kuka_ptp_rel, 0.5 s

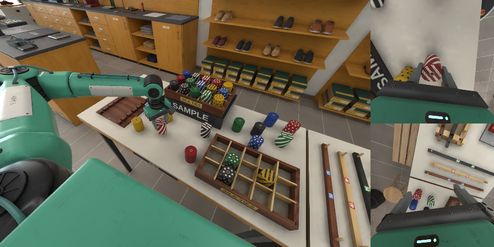R joints 103 47 -91 66 -85 101 -93, 704 -421 263, 0 1 -100, -92 -40 0, 110. L joints 93 69 -102 122 86 -81 -63, 473 333 73, 1 0 -100, -89 45 0, 49. Torso joints 614. Base. Camera 127 35 563, 61 29 -74, 43 -90 0

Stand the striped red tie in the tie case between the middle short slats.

R: PTP_REL {A1 0.03, A2 -0.11, A3 0.00, A4 -0.17, A5 0.00, A6 0.06, A7 -0.06}
L: PTP_REL {A1 9.17, A2 -9.76, A3 5.22, A4 0.71, A5 11.12, A6 -8.39, A7 26.87}
L: GRIP(39.7)
